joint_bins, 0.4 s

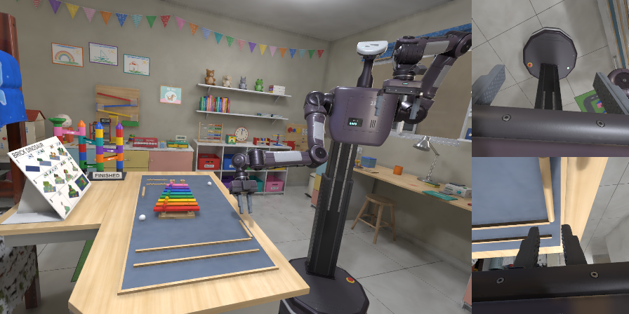R joints 34 -7 71 82 27 -92 57, 478 -476 88, 50 29 -82, -50 87 0, 26. L joints 164 13 -124 110 -50 63 -172, 376 26 522, 0 0 -100, 0 -100 0, 110. Torso joints 832. Base. Camera 1341 -389 484, -96 -17 -20, -19 98 10

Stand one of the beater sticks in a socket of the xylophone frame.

136 134 154 98 117 153 116 61 128 128 128 128 128 128 128 255 128 128 128 128
